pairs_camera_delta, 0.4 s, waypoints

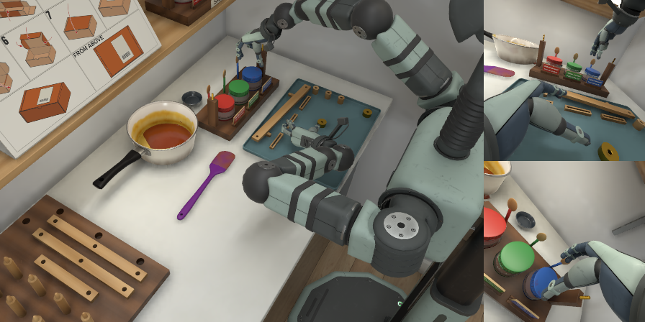R 27 -314 1375, -3 65 76, -85 -42 33, 62, tips 12 0 106, 20 75 105, 5 76 105, -8 34 55. L 178 -106 1318, 9 -43 90, 99 12 -5, 79, tips 12 7 104, 19 -82 106, 6 -86 105, -8 -34 55. Base. Camera 971, 3 -65 -76

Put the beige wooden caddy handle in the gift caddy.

R: position x=+57 y=+74 z=-14 rotation rx=-0.2 ry=+1.0 rz=+0.8 grip=-19 thumb thumb_x=+0 thumb_y=+9 thumb_z=-1 index index_x=+0 index_y=-12 index_z=+0 middle middle_x=+0 middle_y=-12 middle_z=+0 ring ring_x=+0 ring_y=+0 ring_z=+0 | L: position x=+0 y=+0 z=+1 rotation rx=-0.1 ry=+0.0 rz=-0.1 grip=+1 thumb thumb_x=+0 thumb_y=+0 thumb_z=+0 index index_x=+0 index_y=-4 index_z=-2 middle middle_x=+0 middle_y=+0 middle_z=+0 ring ring_x=+0 ring_y=+0 ring_z=-1 | base forward=+0 left=+0 turn_left=+0.0
